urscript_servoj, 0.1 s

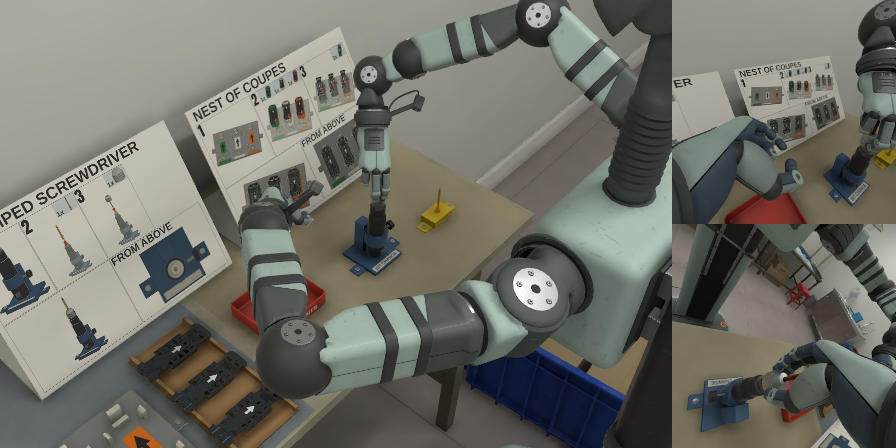R joints 121 4 36 75 -5 -67 -108, 478 4 171, 0 1 -100, -69 73 0, 20, tips 12 22 104, 21 55 105, 6 55 106, -8 36 47. L joints 109 69 70 112 29 -12 -32, 506 169 207, -13 -70 -70, -99 17 1, 7, tips 14 -25 91, 15 -54 92, 5 -36 62, -8 -34 56. Torso joints 713. Base. Camera -213 866 1114, 50 -54 -68, -73 -68 1
servoj([2.1099, 0.0782, 0.6231, 1.3059, -0.0959, -1.1774, -1.8775]) # right
rq_move(191) # right
set_thumb([0.012, 0.022, 0.104]) # right
set_index([0.021, 0.055, 0.105]) # right
set_middle([0.006, 0.055, 0.106]) # right
set_ring([-0.008, 0.036, 0.047]) # right
servoj([1.9099, 1.1984, 1.2157, 1.9491, 0.5135, -0.2166, -0.5575]) # left
rq_move(232) # left
set_thumb([0.014, -0.025, 0.091]) # left
set_index([0.015, -0.054, 0.092]) # left
set_middle([0.005, -0.036, 0.062]) # left
set_ring([-0.008, -0.034, 0.056]) # left
set_torso([0.713])
set_base([0.000, 0.000, 0.0000])

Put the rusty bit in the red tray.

servoj([2.1498, 0.0935, 0.6404, 1.3264, -0.0814, -1.1758, -1.8382]) # right
rq_move(237) # right
set_thumb([0.013, 0.033, 0.101]) # right
set_index([0.019, 0.049, 0.104]) # right
set_middle([0.005, 0.048, 0.104]) # right
set_ring([-0.008, 0.037, 0.047]) # right
servoj([1.8837, 1.1582, 1.2160, 1.9986, 0.4625, -0.1439, -0.5013]) # left
rq_move(230) # left
set_index([0.015, -0.053, 0.092]) # left
set_middle([0.005, -0.036, 0.063]) # left
set_base([0.000, 0.000, 0.0001])
